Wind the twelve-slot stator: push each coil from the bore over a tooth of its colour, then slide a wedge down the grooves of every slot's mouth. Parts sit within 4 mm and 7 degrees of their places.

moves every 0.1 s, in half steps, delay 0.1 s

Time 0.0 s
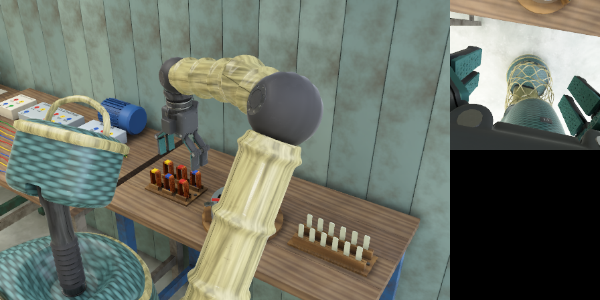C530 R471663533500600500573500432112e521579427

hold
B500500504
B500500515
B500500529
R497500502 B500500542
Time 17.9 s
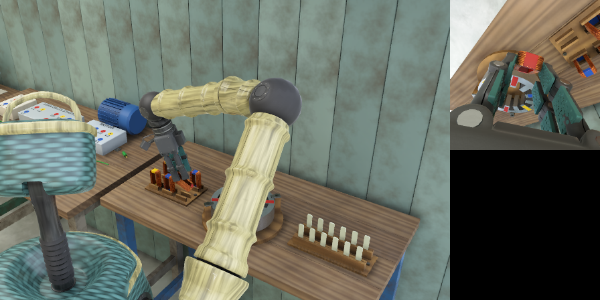C530 R465704584526596498510500599035e526611504

R518496487503504538500
R516498485503504538500
R516500485503504538500
R516504485503504538500e592552463
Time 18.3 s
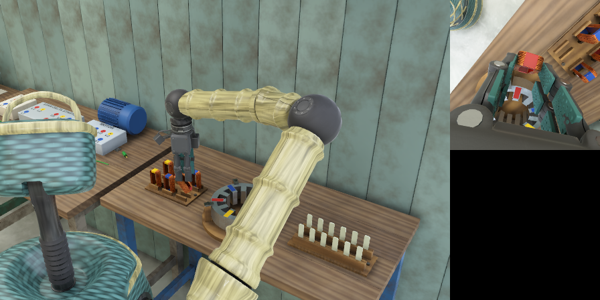C530 R468704581498600500513500599035e547618496

R516510485506506538500e591560461
R516516485506506538500
R515520484505506536500
R516526485505506536500
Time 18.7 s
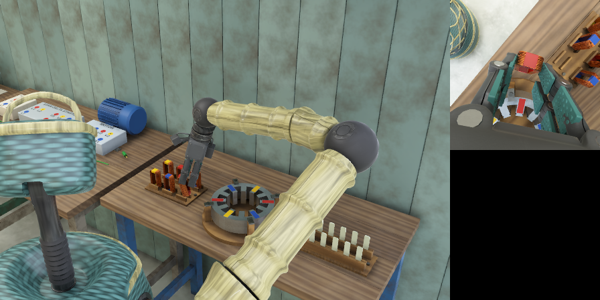C530 R472706577470595506517500598035e566630488

R513536488506506531500
R512546489504506525500
R506562495502504513500e531550492
R502576499501502504500e514544509
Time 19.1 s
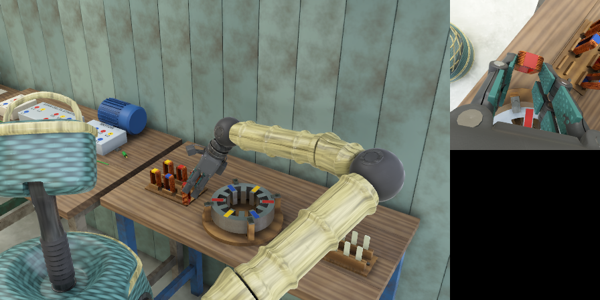C530 R475717575451586511522500598035e581646480

R498572501
R497560500
R499538498
R499522498
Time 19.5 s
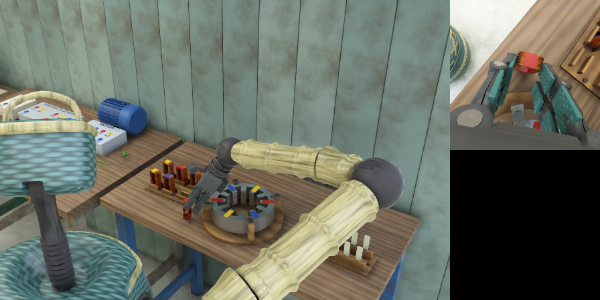C530 R474730575450586511522500598035e581651483

R499510498
hold
R500498500
hold
R500498500501500502521
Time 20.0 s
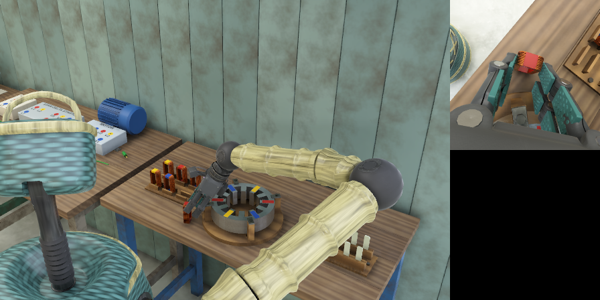C530 R474732575451586511522500598035e581651483

hold
hold
hold
hold
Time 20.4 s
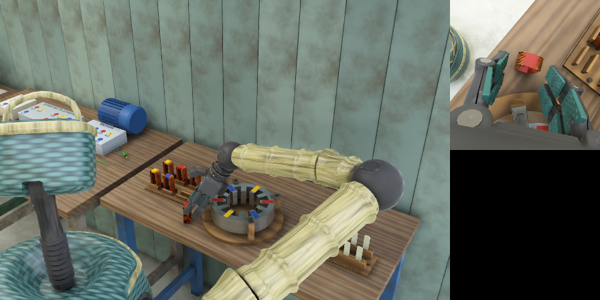C530 R474732575450586511522500598056e581651483

R504490499
R510478497
R516470495
R516470495
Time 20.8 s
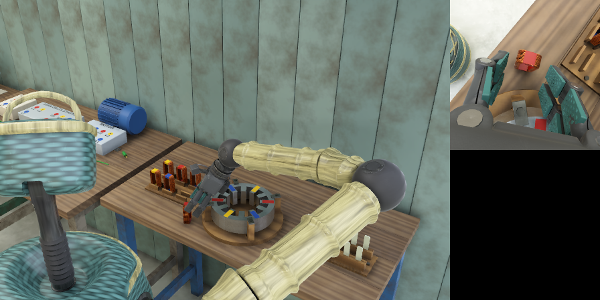C530 R476729574450586512522500597056e582651481

R515474496
R512478499
R506488498
R502496499
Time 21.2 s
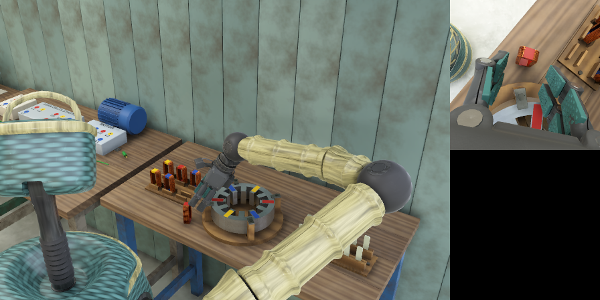C530 R479723574450586512522500598056e584649478

hold
hold
R497494500499502498475e498500501
R497488500499506496500e496492501
R497484500498514491500e489470498
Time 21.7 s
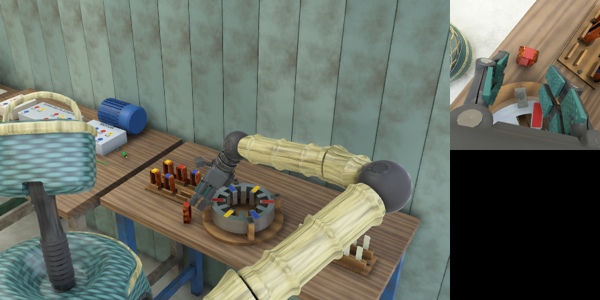C530 R479722574451586512523500597050e584649477

R496484498496524488500
R494484499495530486500
R493486500494532485500
R492488499494534485500
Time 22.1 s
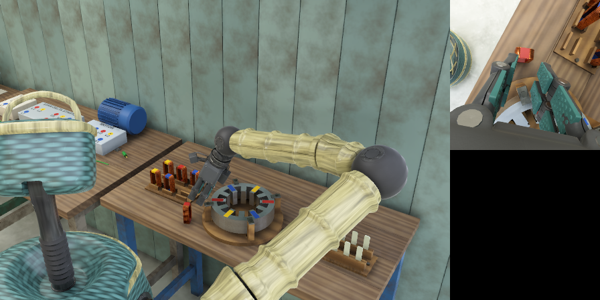C530 R479719574461591517541500591031e580639477

R490488500492534486500
R490488500492534486500e451442512
R491490502490534487500e448446514
R490492503489534488500e446450515
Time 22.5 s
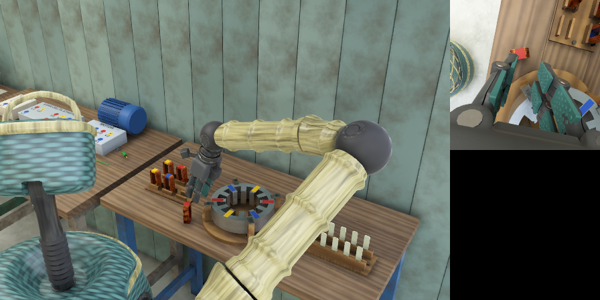C530 R477717574476595520564500577031e570625479

R488494501489536488500e446454518
R487496502490536490500
R490496503490534490500
R488496504490534493500
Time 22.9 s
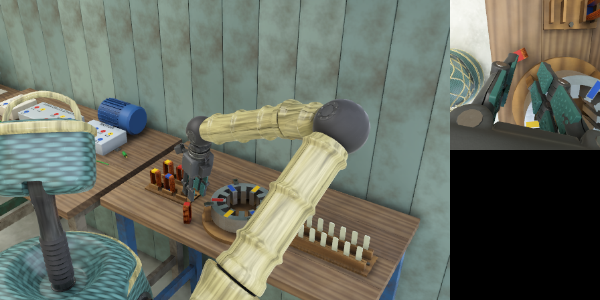C530 R475716574488598516582500557031e558615483

R487498502488534494500
R487500502488534494500e453478518
R487500502489536496500e458482517
R490500503490536497500e461484514
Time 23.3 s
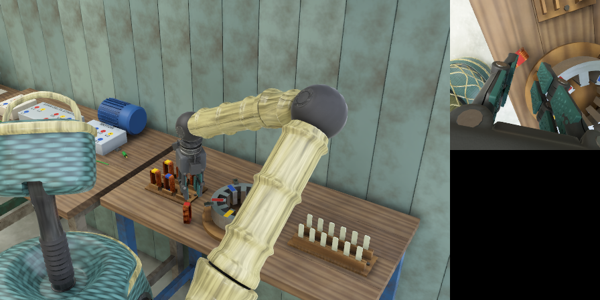C530 R472715575497600509596500529031e544608488

R488500504490536497500e462484516
R487502502490536497500e462488516
R488504504493536498500e467488512
R488506504494534499500
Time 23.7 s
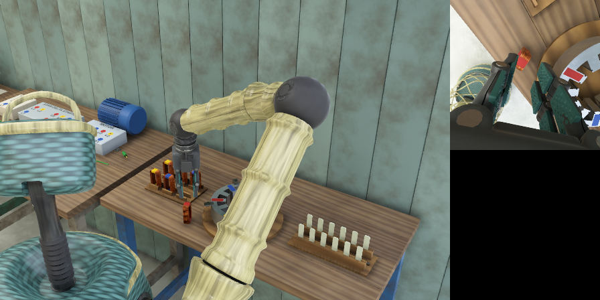C530 R469716576500600503600500505031e538605490

R490506503496532501500
R491514502497526500500
R496520501498518501500
R497520500
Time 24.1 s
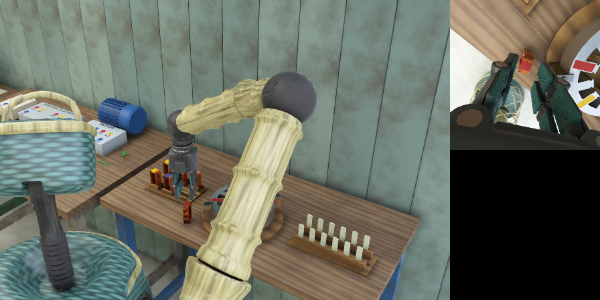C530 R467718576500600500598500483031e532603493

R502518499500502500500
R500510500
hold
R500500500
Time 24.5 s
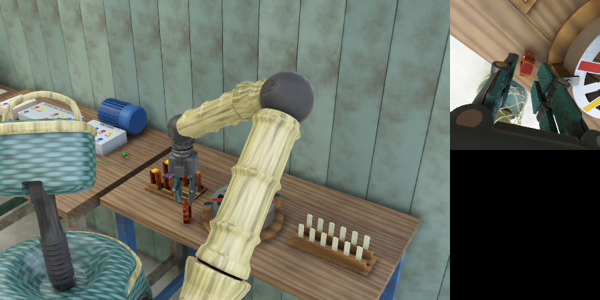C530 R467721576500600500598500480031e531604494

hold
hold
hold
R502508499
R504516499500502500500e504508505
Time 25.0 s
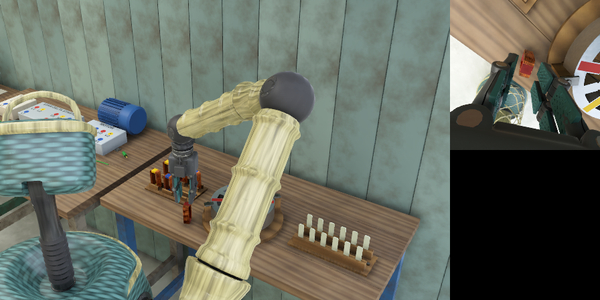C530 R467721576500600500598500481031e531604494

R504522499500504500500e503510508
R502524499500504500500e499508508
R500520500e496506508
R498512501e499504506
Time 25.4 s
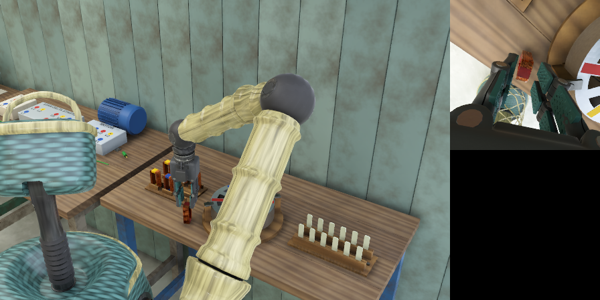C530 R468726576500600500598500478031e531606496

hold
hold
hold
R499500498500500500469
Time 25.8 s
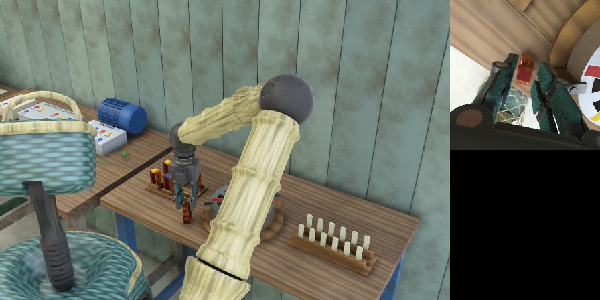C530 R468728576500600500598500478031e531606496

hold
hold
hold
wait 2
R500492500
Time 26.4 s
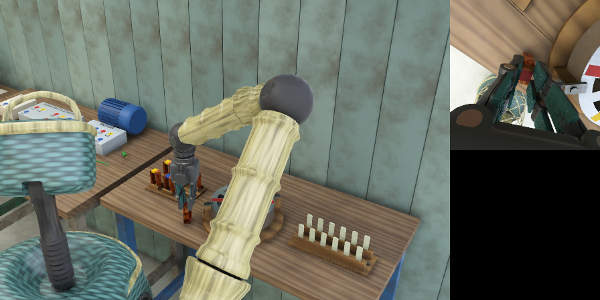C530 R468728576500600500598500478018e531606496

R500478500
R500454500
R500426500e506478471
R499412498e509476466
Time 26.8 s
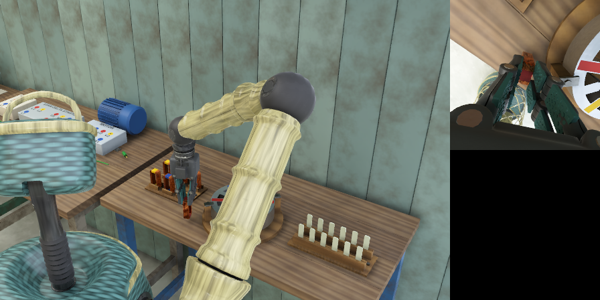C530 R468720576500600500598500478018e531604494

R500410500e505474466
R516426501e513482470
R545454504500498500500e531496472
R577478502500494500500e551508472
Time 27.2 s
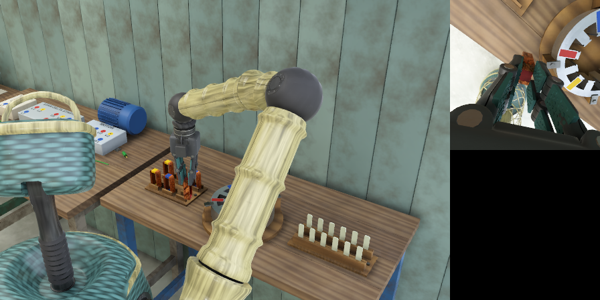C530 R471703576500600500598500478018e533599486

R600492503500492500500e563516470
R608498504500492500500e564522469
R609500505499492498500e563526467
R609500505499490498500e559526468
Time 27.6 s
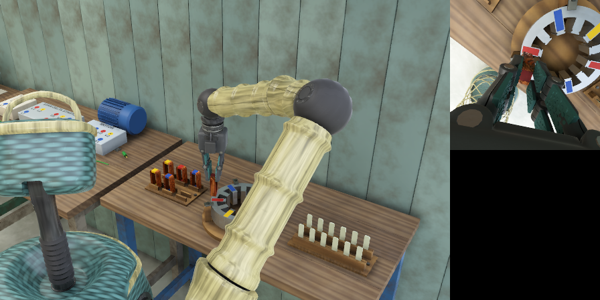C530 R493701577499600500599500484018e547602479

R608498504500490500500e557524469
R597506502502492499500e548524474
R578518504e538524484
R550542503500498497500e524524499
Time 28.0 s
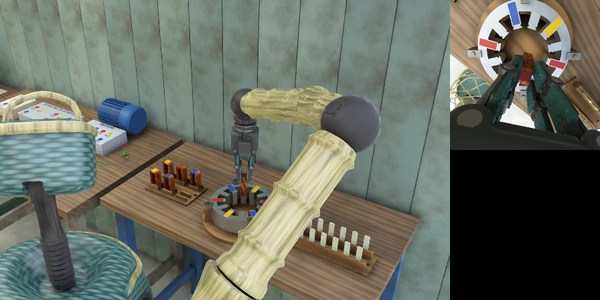C530 R516703577499600500600501491018e559608473

R521568502499498498500e514524515
R502578499e505524524
R496568501e501520522
R497552500e502516516
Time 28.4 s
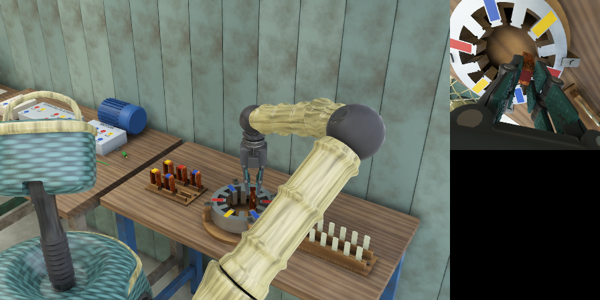C530 R520717578500600499600500492018e563614475

R499532498e503512510
R499516498
hold
hold
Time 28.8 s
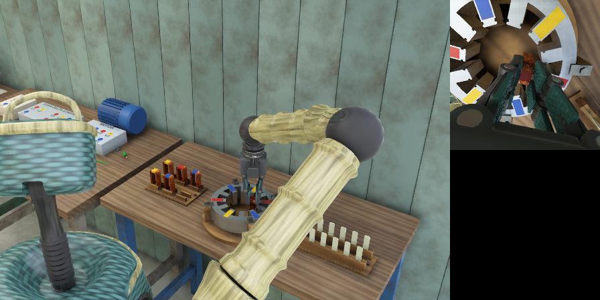C530 R520724577500600499600500492018e564617477

hold
hold
R510500500
R520500497
R520498497
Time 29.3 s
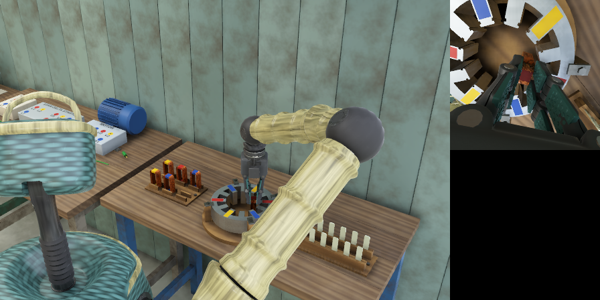C530 R522724577500600499600500492018e564617477

R512498499
R510498500
R513498498
R519498498
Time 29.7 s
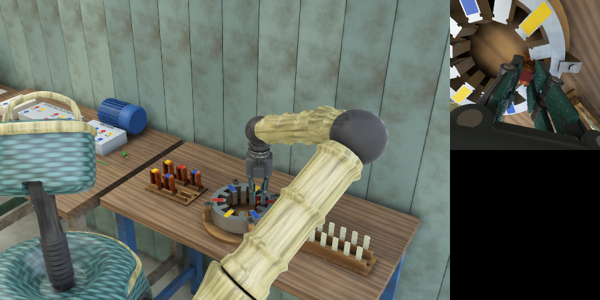C530 R525724577500600499600500492018e566617476

R519500498500500497500
R514500499499500496500
R512500499501500494500
R509498498501500494500
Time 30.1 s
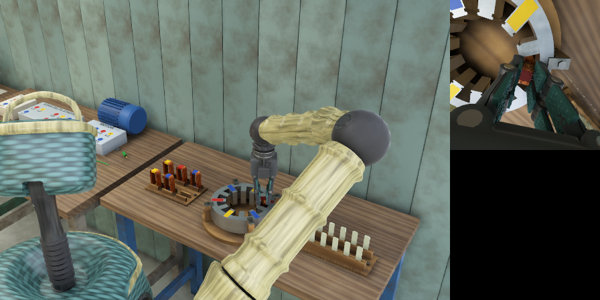C530 R529724577502600499600498492018e566617475

R504498499499500496500
hold
hold
hold
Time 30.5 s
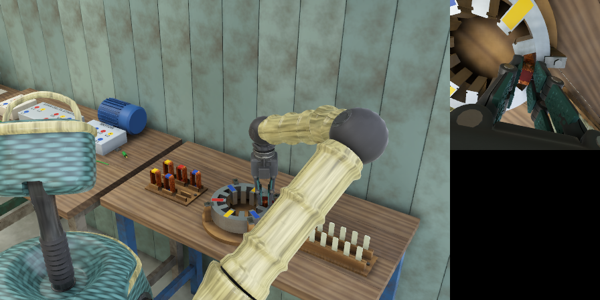C530 R530724577504600499600496492018e565616475

R500500500500500500513
hold
hold
hold
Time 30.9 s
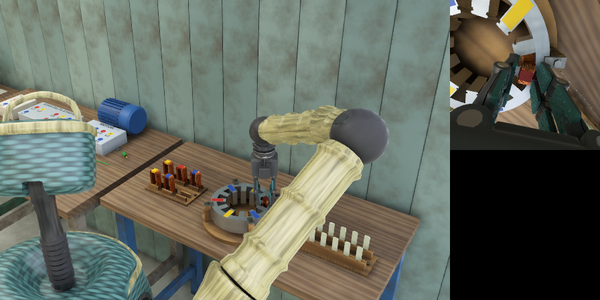C530 R530724577504600499600496492031e565616475

R500494500e503502498
R499482498e502498493
R491468504500496500500e496492495
R478456517500486500500e489490506
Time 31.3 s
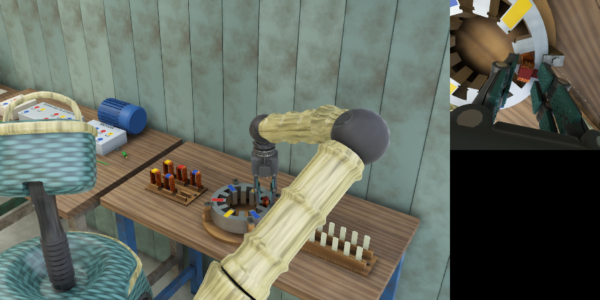C530 R530722577504600499600496492031e566616474

R457460532500476500500e480496523
R438476547500468500500e468504544
R427490555498462501500e460512560
R423496561498462501500e458516564
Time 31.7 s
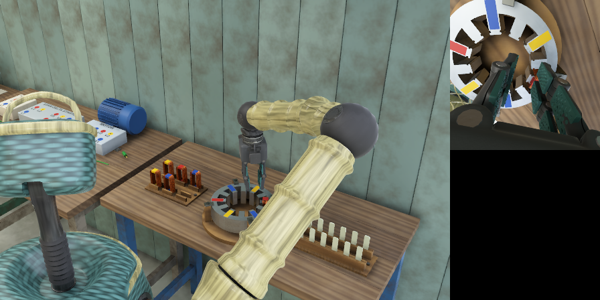C530 R519714585504600500599496512031e561616479

R423500561500462503500e458520564
R423500558500462503500e456522561
R422500559501462502500e455524559
R423500558501462502500
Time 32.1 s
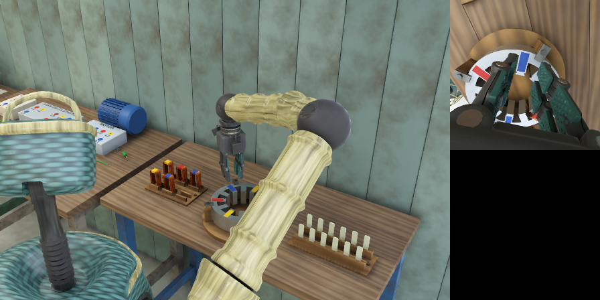C530 R503714598503600499591498541031e551620494

R423500558500462503500
R423502558500464503500
R426504558501464502500e451534554
R430506553501462502500
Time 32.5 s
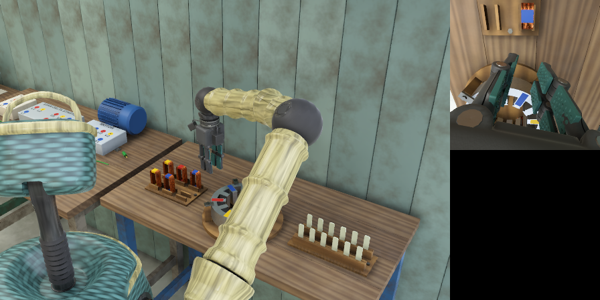C530 R486714612502600499576499565031e539625507

R441512545501466504500
R454520535501472502500
R471522522501482502500
R489518508
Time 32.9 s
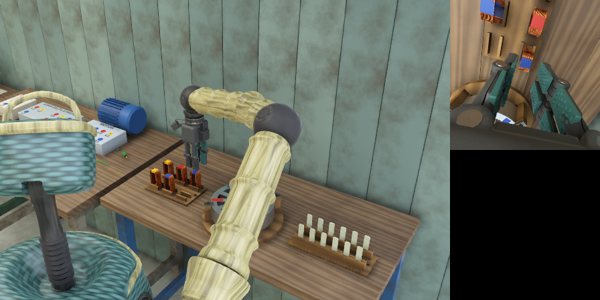C530 R474718621501600499558500581031e529633518

R498512501
R502506499502500499500
hold
hold
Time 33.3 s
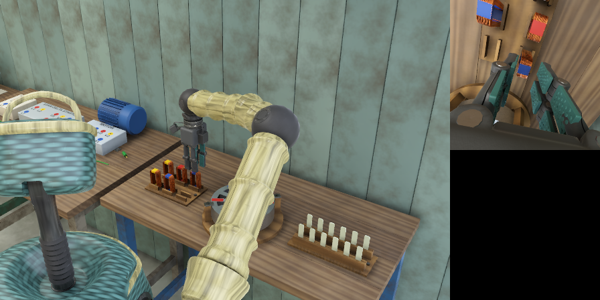C530 R473720622500600500557500582031e528635519

hold
R499506498
R497514500
R497522500
R499524498e506516505
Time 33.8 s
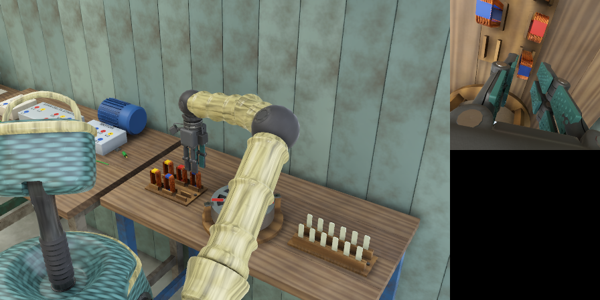C530 R473722621500600500557500582031e528635519

R499518498e508514504
R500510500e502508503
R499504498e500502500
hold
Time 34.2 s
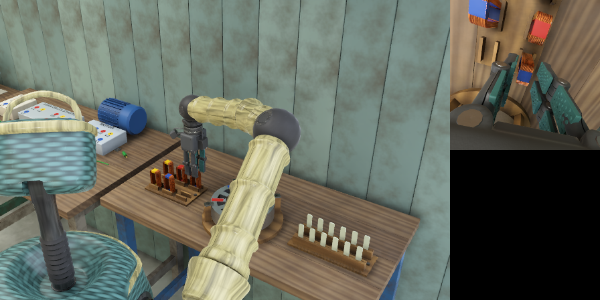C530 R473726621500600500557500582031e529637520

hold
hold
R500500500500500500469
hold
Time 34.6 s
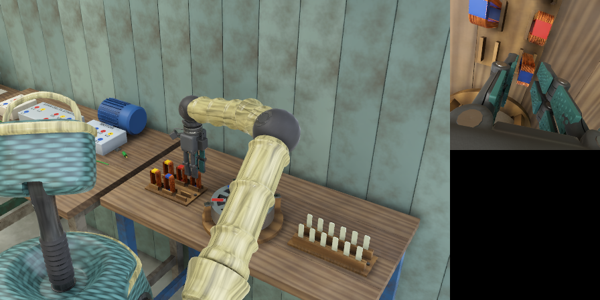C530 R473726621500600500557500582031e529637520

hold
hold
R500492500
R500480500
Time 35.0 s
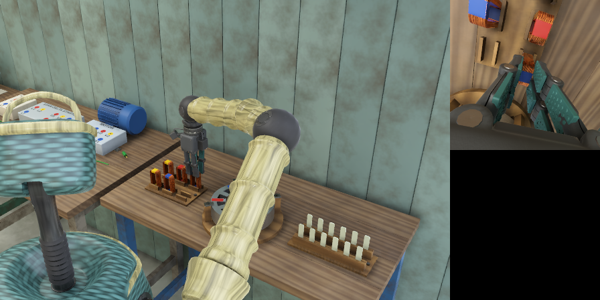C530 R473726621500600500557500582018e529638520

R500458497500494500500
R502434493500484500500
R516424481500476500500
R534428459500468500500e549470458
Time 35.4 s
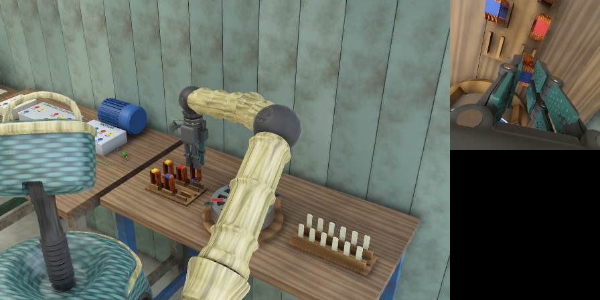C530 R474715620500600500550500587018e529634518

R554440442498464501500e570476447
R564460432498462501500e578482441
R565476426498462501500e582488436
R567486422499462498500e582494433
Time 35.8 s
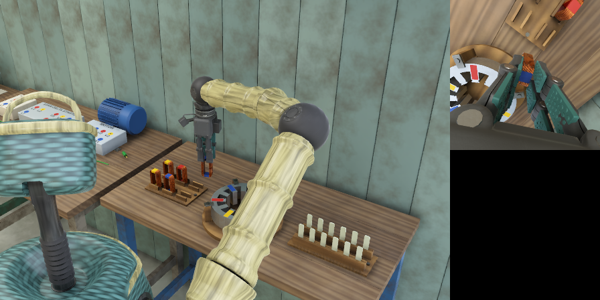C530 R485704607500600500525500597018e543628507

R569492423499462498500
R569496423498462501500
R568500424498462501500
R568502424497462500500e575520431
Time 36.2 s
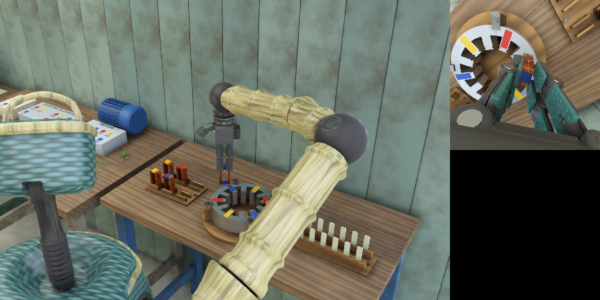C530 R500703590500600501495499600018e561627491

R563512427499462498500e569528438
R556530435499462498500
R542550453497466500500
R520570477497474500500
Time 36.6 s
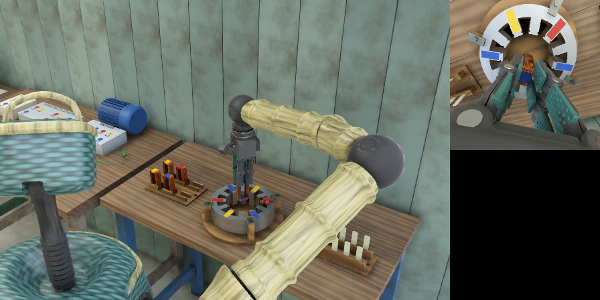C530 R513707575500600500467500594018e576632476

R507576490500484500500e518536504
R504562489500494500500e516530501
R507540482e512516493
R505520484e512510489
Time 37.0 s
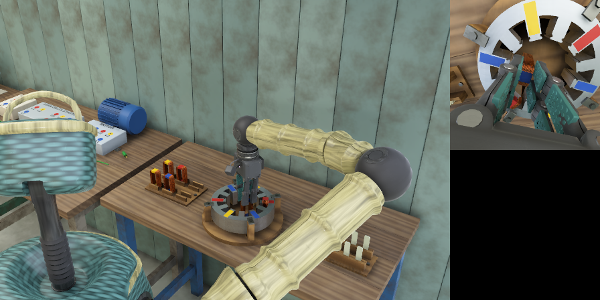C530 R516723571500600500458501591018e582640474

R502506489
hold
hold
R500498500
hold
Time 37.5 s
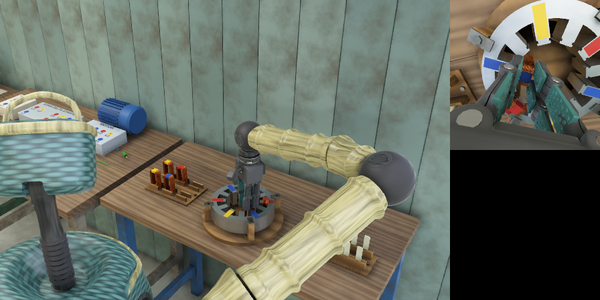C530 R517724569500600499458501591018e583641473

R500498497
R502500493502500499500
R504500492
R504498492
R503498490
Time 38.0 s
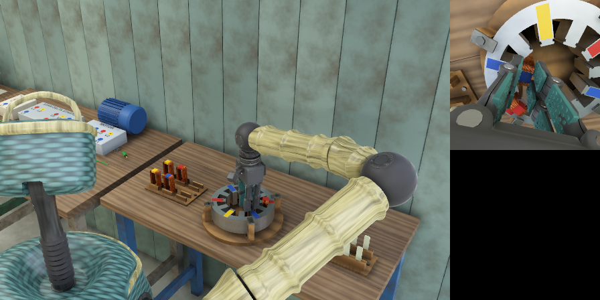C530 R517724568501600500458500591018e583641472

R503498488
R506498485
R508498484499500498500
R508500484496500498500
